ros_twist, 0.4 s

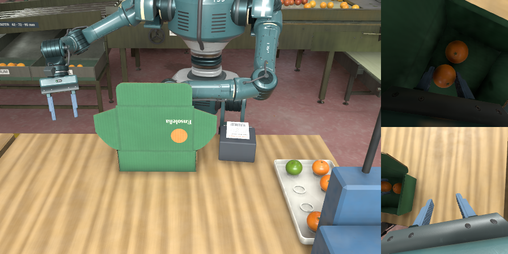R 511 -359 162, 38 24 -90, 53 -85 0, 55. L 468 -71 43, 25 -14 -96, -87 -46 -16, 48. Base. Camera 1408 244 692, -85 -19 -49, -22 98 1

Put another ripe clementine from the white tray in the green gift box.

right_twist: {linear: {x: 0.000, y: 0.000, z: 0.000}, angular: {x: 0.00, y: 0.00, z: 0.00}}
right_gripper: {position: 0.055}
left_twist: {linear: {x: 0.000, y: -0.001, z: -0.025}, angular: {x: 0.01, y: 0.01, z: 0.00}}
left_gripper: {position: 0.059}
cmd_vel: {linear: {x: 0.000, y: 0.000}, angular: {z: 0.000}}
